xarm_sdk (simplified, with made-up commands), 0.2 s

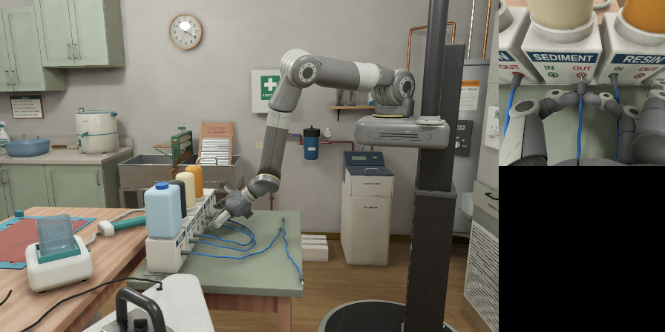R 644 293 771, 74 17 -64, 24 -97 2, 7, tips 0 -18 157, 30 122 159, 0 12 160, -30 125 157. Camera -16 1428 1276, 40 -89 -21, -92 -40 -2
arm.set_servo_cartesian([644.1, 292.8, 771.3, 178.7, -49.8, 14.8])
arm.set_gripper_position(37)
arm.move_thumb(0.0, -17.6, 157.5)
arm.move_index(30.3, 122.0, 159.4)
arm.move_middle(0.0, 12.4, 159.6)
arm.move_ring(-30.3, 124.5, 157.2)

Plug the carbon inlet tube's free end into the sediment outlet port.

arm.set_servo_cartesian([649.2, 292.8, 773.1, 178.6, -49.8, 11.8])
arm.set_gripper_position(0)
arm.move_thumb(0.0, -14.0, 156.0)
arm.move_index(30.3, 121.2, 160.3)
arm.move_middle(0.0, 6.7, 157.3)
arm.move_ring(-30.3, 120.5, 160.2)
